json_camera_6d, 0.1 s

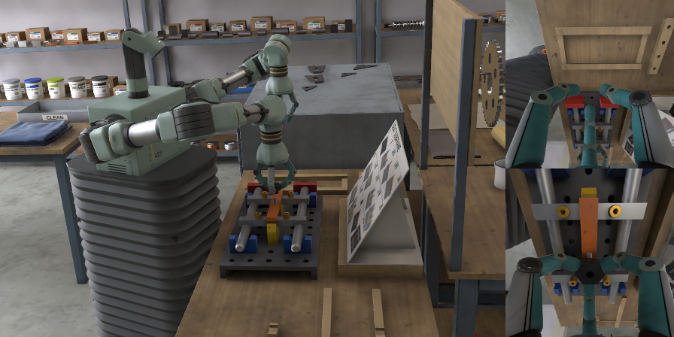R 63 62 1817, 7 93 36, 78 17 -60, 31, tips 0 -23 132, 21 12 132, -20 11 132. L 97 -169 2116, 6 93 36, 93 -19 32, 35, tips 0 26 147, 22 -13 147, -23 -13 147. Base. Camera 867, -7 -93 -35
{"right": {"position": [0.063, 0.062, 1.817], "rotation": [0.622, -0.317, 0.716, 0.781, 0.174, -0.600], "gripper": 0.031, "thumb": [0.000, -0.023, 0.132], "index": [0.021, 0.012, 0.132], "middle": [-0.020, 0.011, 0.132]}, "left": {"position": [0.097, -0.169, 2.116], "rotation": [-0.368, -0.310, 0.877, 0.928, -0.187, 0.323], "gripper": 0.035, "thumb": [0.000, 0.026, 0.147], "index": [0.022, -0.013, 0.147], "middle": [-0.023, -0.013, 0.147]}, "base": [0.000, 0.000, 0.000]}

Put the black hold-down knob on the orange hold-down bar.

{"right": {"position": [0.064, 0.067, 1.820], "rotation": [0.618, -0.315, 0.720, 0.784, 0.175, -0.596], "gripper": 0.016, "thumb": [0.000, -0.018, 0.129], "index": [0.013, 0.007, 0.127], "middle": [-0.013, 0.007, 0.129]}, "left": {"position": [0.097, -0.169, 2.116], "rotation": [-0.368, -0.310, 0.876, 0.928, -0.188, 0.323], "gripper": 0.036, "thumb": [0.000, 0.026, 0.147], "index": [0.021, -0.013, 0.147], "middle": [-0.022, -0.012, 0.147]}, "base": [0.000, 0.000, 0.000]}
